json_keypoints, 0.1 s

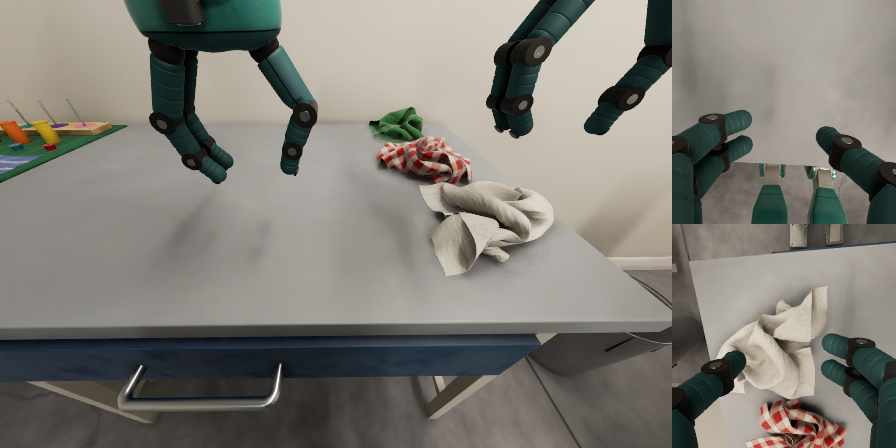R 403 -200 919, -9 0 -100, 1 100 0, 59, tips 0 -39 146, 12 37 147, -12 38 147. L 393 81 882, 10 0 -100, 2 -100 0, 50, tips 0 34 146, 12 -33 146, -12 -33 147. Base. Head 0 40. Camera 187 0 974, 76 0 -64, 0 -100 0
{"right": {"points": [414.7, -199.8, 1038.9, 402.9, -239.5, 919.5, 404.1, -160.2, 919.4], "thumb": [0.0, -38.9, 145.8], "index": [11.5, 37.5, 146.5], "middle": [-11.5, 37.5, 146.7]}, "left": {"points": [381.6, 80.4, 1001.1, 394.3, 45.5, 881.7, 392.6, 115.6, 881.6], "thumb": [0.0, 34.3, 145.7], "index": [11.5, -32.9, 146.3], "middle": [-11.5, -32.9, 147.0]}, "base": [0.0, 0.0, 0.000], "head": [0.000, 0.700]}

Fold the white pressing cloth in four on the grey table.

{"right": {"points": [435.1, -196.5, 1030.6, 421.8, -229.5, 911.2, 431.5, -163.2, 910.6], "thumb": [0.0, -32.4, 144.8], "index": [11.5, 32.0, 146.1], "middle": [-11.5, 32.0, 146.2]}, "left": {"points": [380.7, 57.4, 996.6, 394.1, 27.8, 877.2, 384.4, 88.0, 876.7], "thumb": [0.0, 29.2, 145.2], "index": [11.5, -29.4, 146.3], "middle": [-11.5, -28.3, 146.4]}, "base": [-0.2, 0.0, 0.000]}
